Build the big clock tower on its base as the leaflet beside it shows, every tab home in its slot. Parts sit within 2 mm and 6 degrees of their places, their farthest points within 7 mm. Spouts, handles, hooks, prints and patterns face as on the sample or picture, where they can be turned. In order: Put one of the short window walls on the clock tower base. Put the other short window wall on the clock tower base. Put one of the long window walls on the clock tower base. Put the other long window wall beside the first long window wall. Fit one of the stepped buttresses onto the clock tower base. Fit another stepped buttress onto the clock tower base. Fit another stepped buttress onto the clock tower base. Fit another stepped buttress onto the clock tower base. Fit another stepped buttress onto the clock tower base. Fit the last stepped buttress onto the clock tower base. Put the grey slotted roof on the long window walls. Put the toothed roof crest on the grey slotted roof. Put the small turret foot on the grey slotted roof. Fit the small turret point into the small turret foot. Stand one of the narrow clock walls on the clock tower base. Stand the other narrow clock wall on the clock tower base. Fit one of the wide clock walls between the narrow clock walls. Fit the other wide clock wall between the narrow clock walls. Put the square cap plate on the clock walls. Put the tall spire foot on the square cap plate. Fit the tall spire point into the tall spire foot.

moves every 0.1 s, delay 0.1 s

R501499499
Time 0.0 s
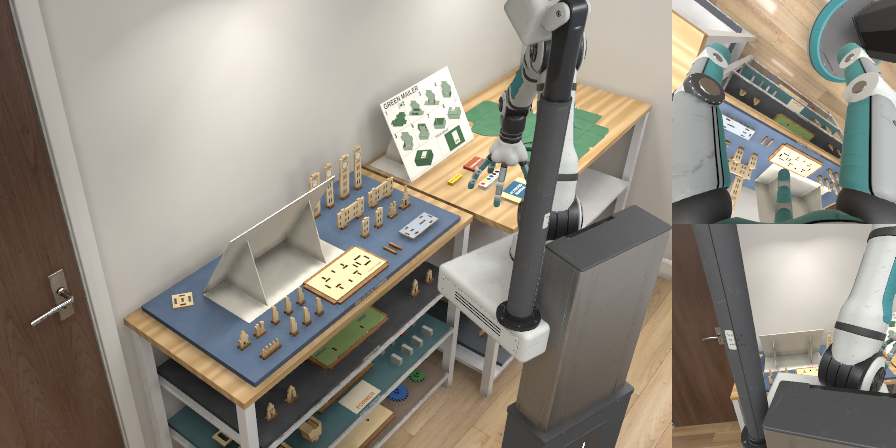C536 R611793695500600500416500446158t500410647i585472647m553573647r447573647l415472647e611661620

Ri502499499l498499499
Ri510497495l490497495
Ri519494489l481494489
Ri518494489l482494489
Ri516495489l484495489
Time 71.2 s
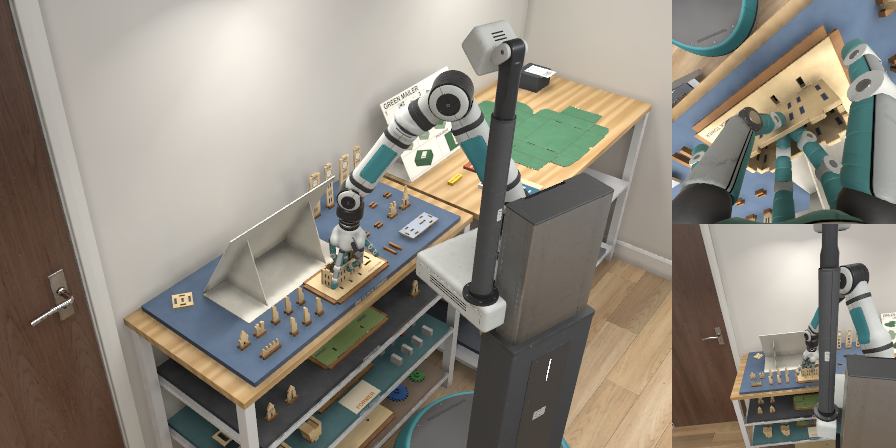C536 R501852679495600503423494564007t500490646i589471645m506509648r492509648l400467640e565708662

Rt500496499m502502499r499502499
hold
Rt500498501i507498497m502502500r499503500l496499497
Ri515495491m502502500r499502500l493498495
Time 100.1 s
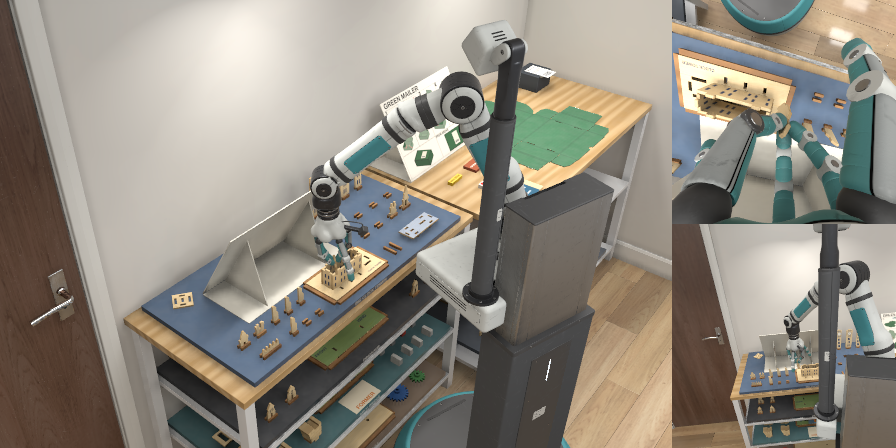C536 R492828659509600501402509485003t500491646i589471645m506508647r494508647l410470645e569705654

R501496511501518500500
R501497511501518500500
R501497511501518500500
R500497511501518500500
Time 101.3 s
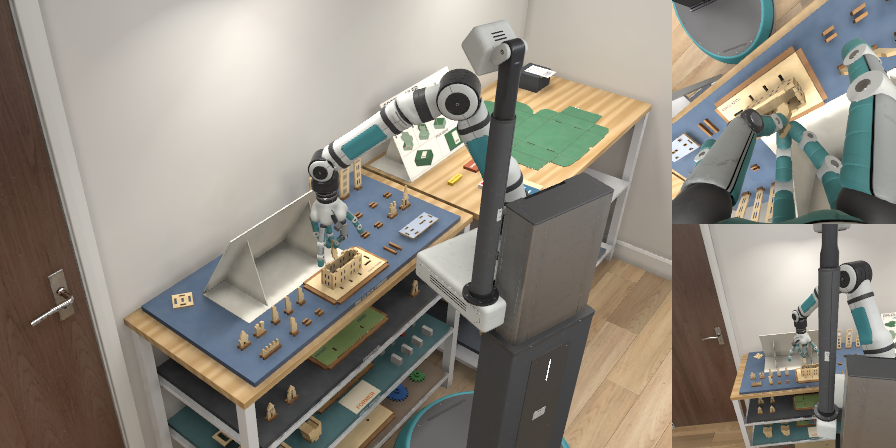C536 R491826674509600498424508564004t500492646i589471645m506508647r494508647l410470645e569706659

R499500511501518500500
R500501511501518500500
R500502510501518500500
R499502511501518500500
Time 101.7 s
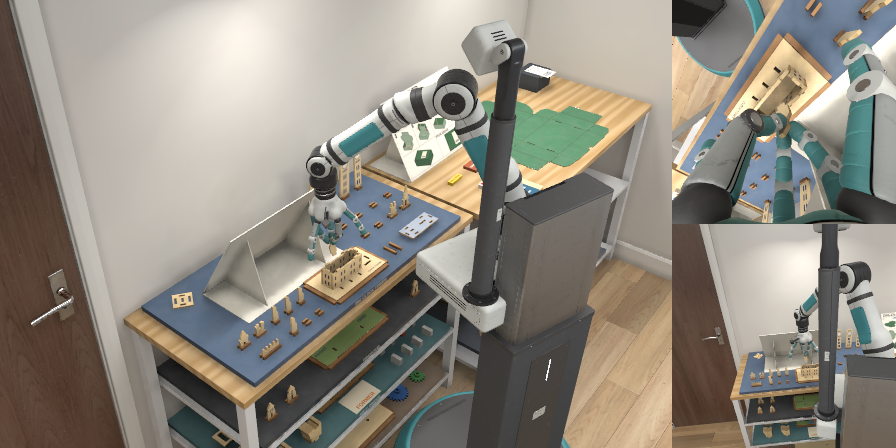C536 R490827678509600497445508583004t500492646i589471645m506508647r494508647l410470645e567707661

R499502511501518499500
R499503510501518499500
R499504509501518499500
R499505509501518499500
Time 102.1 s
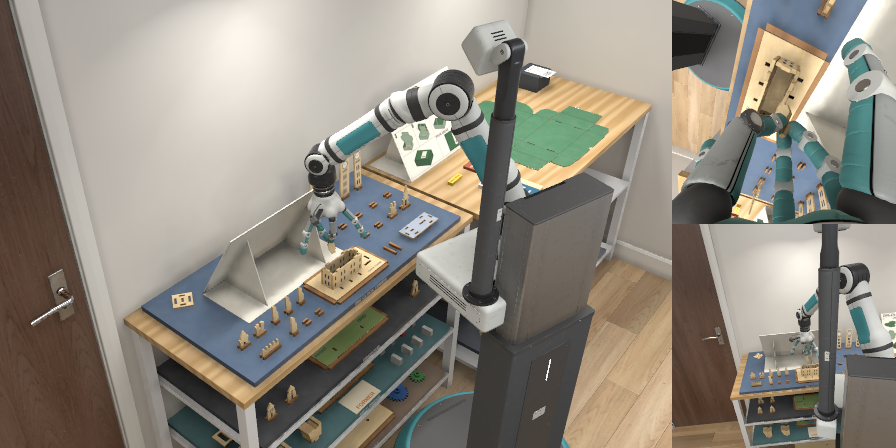C536 R489828683510599496471507595004t500492646i589471645m506508647r494508647l410470645e565708663

R500506508502518500500
R500507508502518500500
R500507507501518499500
R499508506501518499500
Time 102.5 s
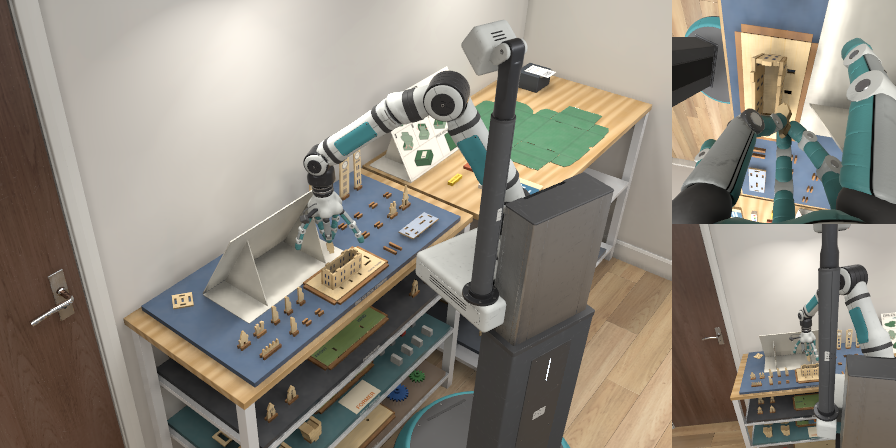C536 R489831687509599495498505600004t500492646i589471645m506508647r494508647l410470645e562710665

R500508505501518499500
R501509504501518499500
R501509504501518499500
R501510503501518499500
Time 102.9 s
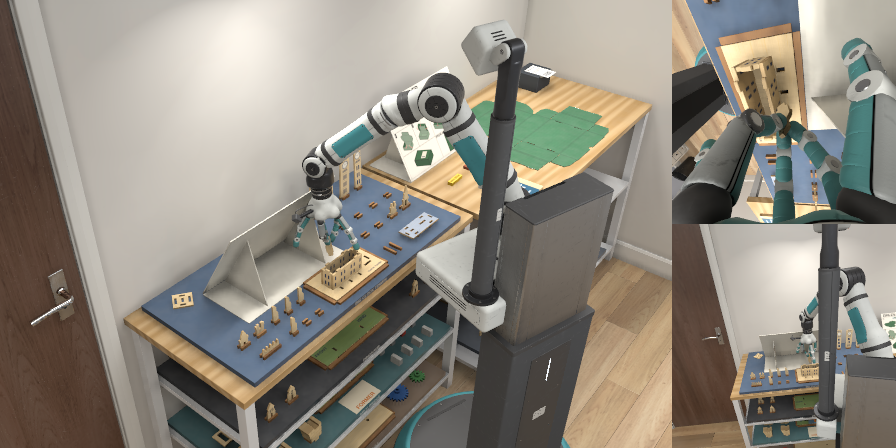C536 R488835690510599494526503596004t500492646i589471645m506508647r494508647l410470645e559712667

R501510502501518499500
R501509502501518499500
R501509501501517499500
R501509500501513499500
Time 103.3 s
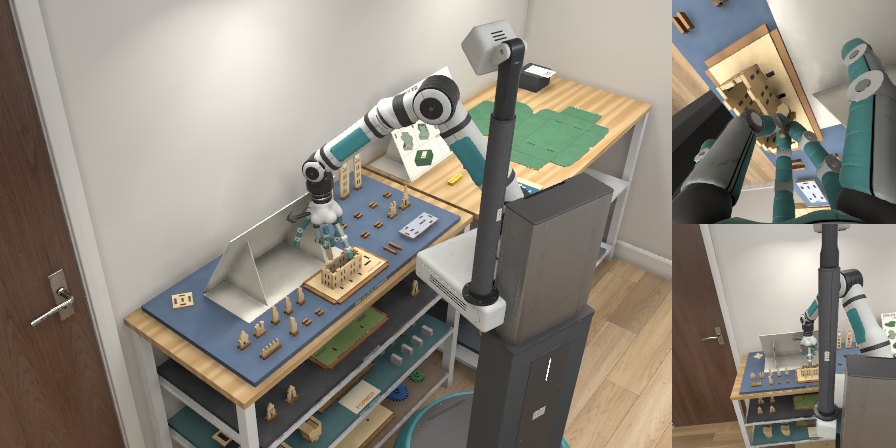C536 R488840691510599492553501585004t500492646i589471645m506508647r494508647l410470645e557714669

R501507500501508500500
R501504500501504500500m493492494
hold
hold
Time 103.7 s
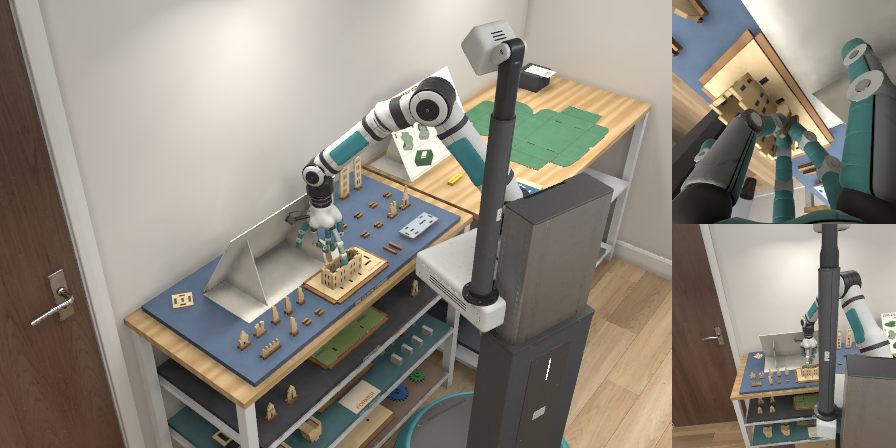C536 R488844691510599492564500577004t500492646i589471645m506508647r494508647l410470645e555716670

hold
hold
R504503497501500500500
R507508495502501499500
R506511495
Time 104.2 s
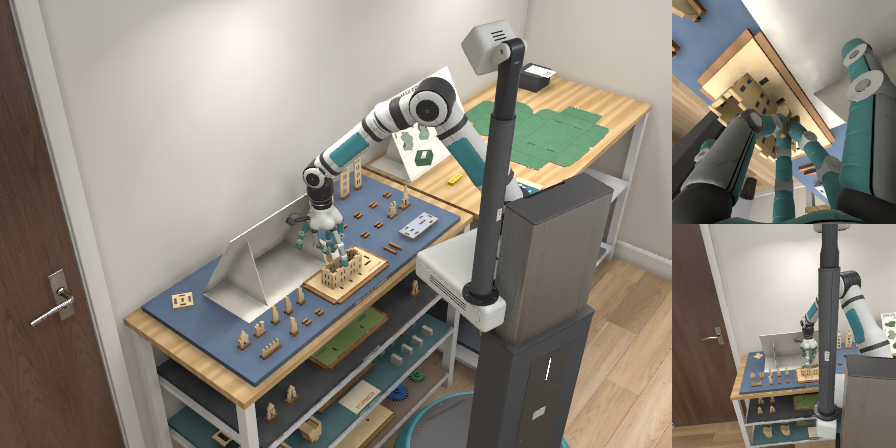C536 R488845690510599493564499577004t500492646i589471645m506508647r494508647l410470645e555716670

R504511497501500500500
R502506499
R502501500
Rm493492495r512485488
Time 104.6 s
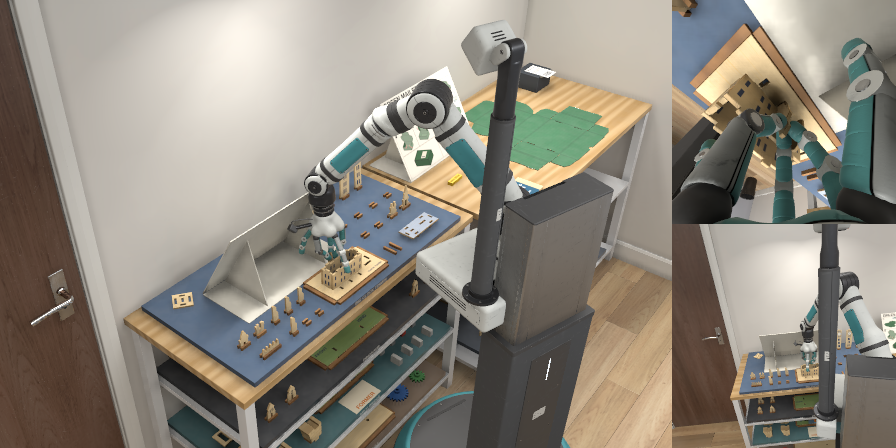C536 R489849689511599495565497576004t500492646i589471645m506508647r494508647l410470645e553717669

hold
hold
hold
hold
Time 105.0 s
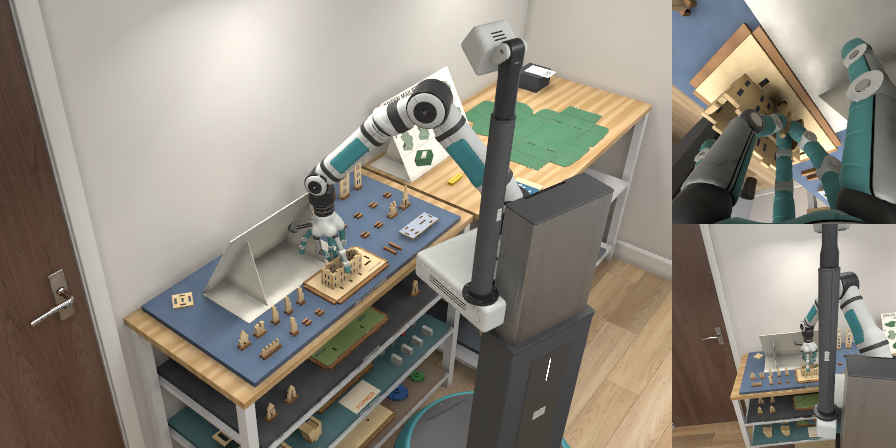C536 R490849689511599495565497576004t500492646i589471645m506508648r494508647l410470645e553717669

R501502499501500500500
R501505499502500501500
R501504499502500501500
hold
R502500500
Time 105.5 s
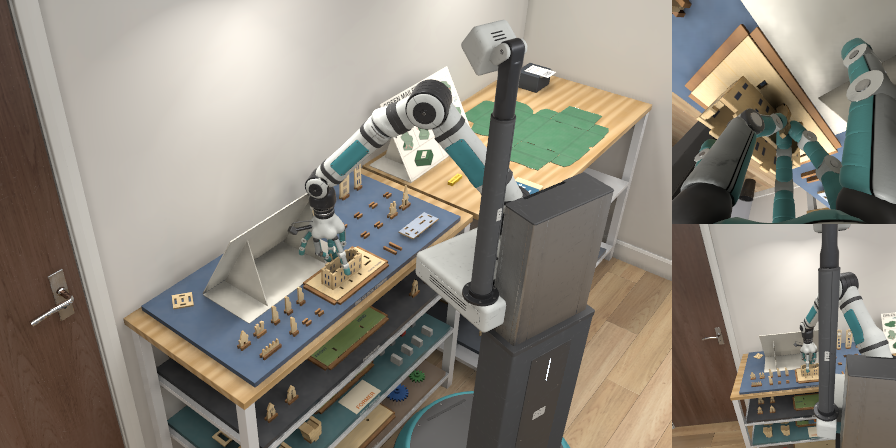C536 R489851689510599497565496576003t500492645i589471645m506508648r494508647l410470645e553717669

hold
hold
hold
Rt501521484i502500499m488485488r516479481l499500499
Rt500520485r514481483
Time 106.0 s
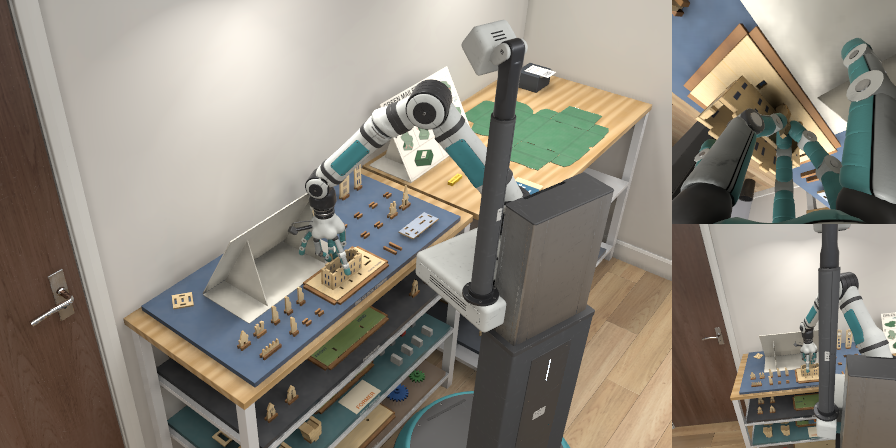C536 R489851690510599497565496576003t500492645i589471645m506508648r494508647l410470645e553717669

R501499499t500507496i501500500m496495497r505493496
Rt500499500i499500501m500501500r499500500l500500501
Rt500499500m501501500r499501500
Rt500499500m501501500l501500501
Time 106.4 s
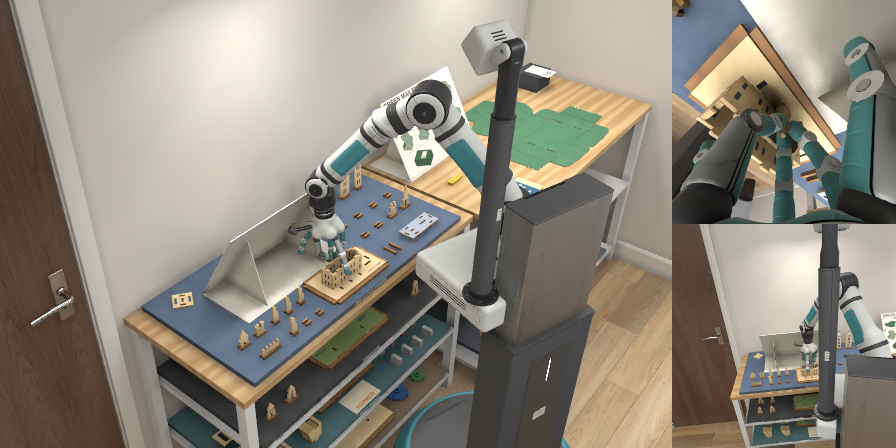C536 R489851689510599497565496576005t500491646i591471644m507509648r494509647l409470644e553717669

Rt500499500i499500500r500501500
Rt500497500m501502500r499502500
Rr499502499
R502499500
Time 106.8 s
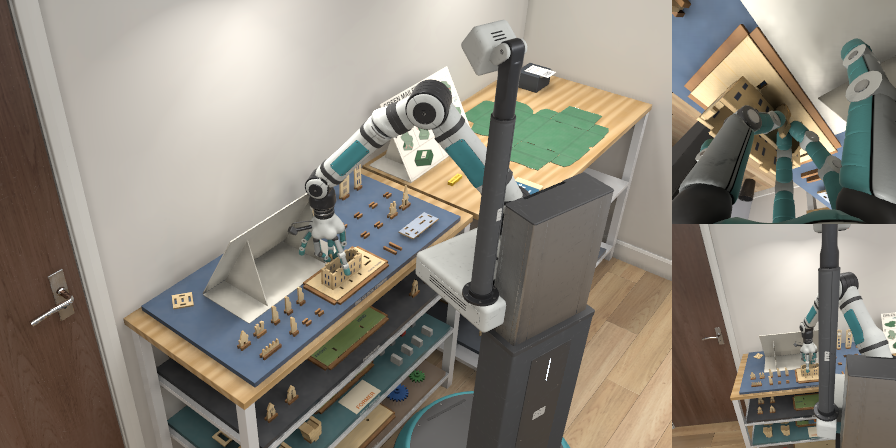C536 R489851689510599497565496576010t500488646i589471645m508511648r493510647l410470646e553717669

Rt500501500r498502500
R501498500
R500493501499497500500
R499488501499494500500r498502501
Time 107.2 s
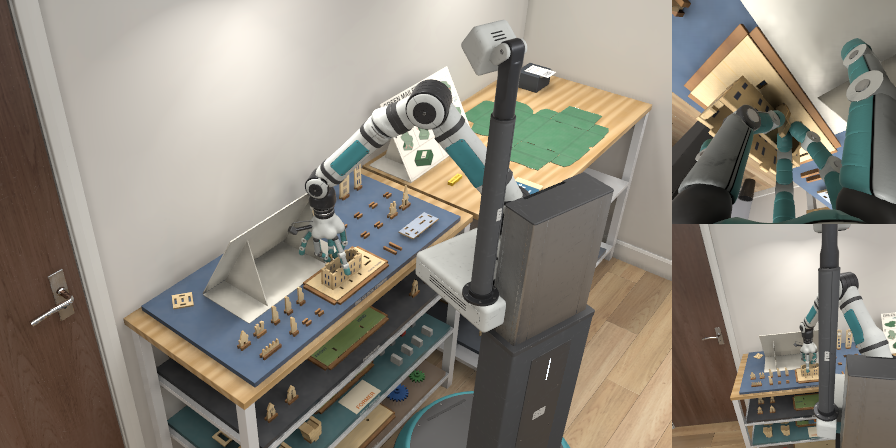C536 R489850690510599497564496577011t500488646i589471645m509512648r492512646l410470646e553717669

R500489502499492501500t500499500i510497495m501501499r499500500l491497494
R500492501498491501500i513496492m500500499r500499500l489497493
R500494501498491500500t500498501i513496492m500500499l483495489
R500495501498491500500i513496491l487496491
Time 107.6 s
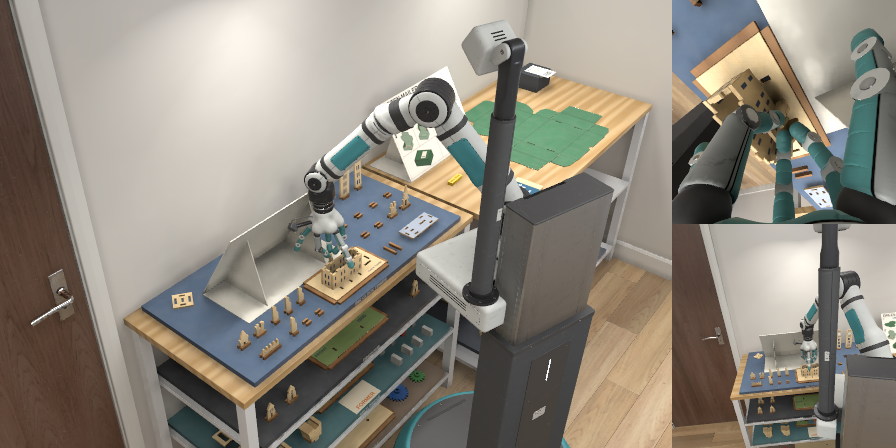C536 R489846690510599495554498584012t500487646i598468640m509512647r491512647l402468640e554716669

R501496501498492501500l489497491
R501496501499492501500i508497494
R501496500499491501500i505498496
R501497500498491501500
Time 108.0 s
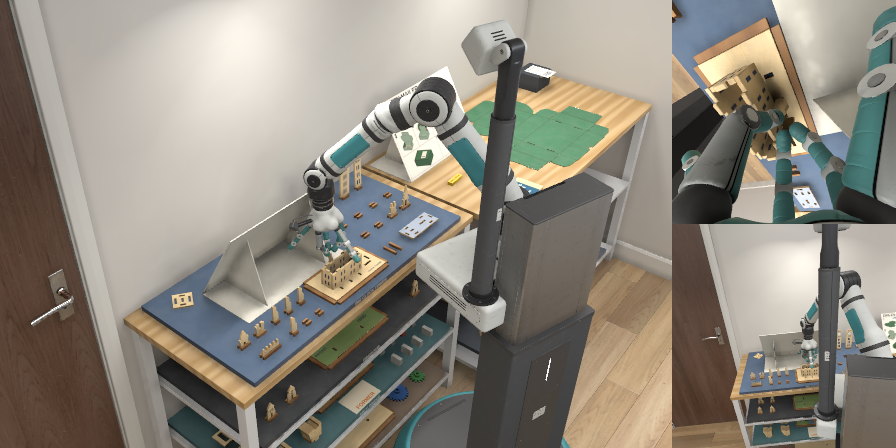C536 R488845691510599494542501591013t500486647i610464631m508512647r491512647l392465633e555715669

R501497500498491501500
R501497500498492501500i501500499
R501497500498492501500
R501498500499493501500
